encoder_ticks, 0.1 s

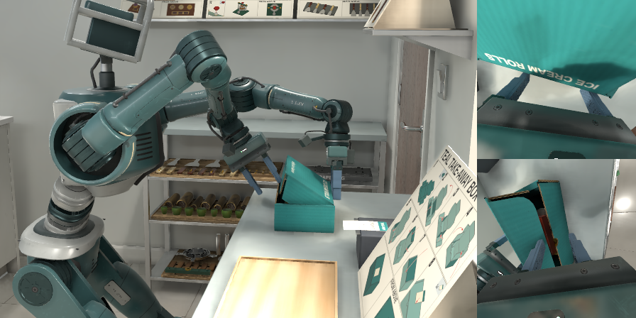R joints 130 8 -118 117 -96 65 21, 429 -3 89, 55 -4 -83, -83 4 -55, 48. L joints 103 5 -113 47 -57 78 33, 602 33 59, 0 -18 -98, 5 98 -18, 99. Torso joints 300. Base. Camera 447 -1511 476, -6 98 -21, 100 6 0
3524,2136,704,3374,953,2787,2283,48,3221,2107,761,2578,1402,2930,2426,99,300,0,0,2048

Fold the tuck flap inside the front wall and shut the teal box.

3524,2136,699,3362,945,2788,2280,48,3221,2106,762,2580,1404,2934,2425,99,300,0,0,2048
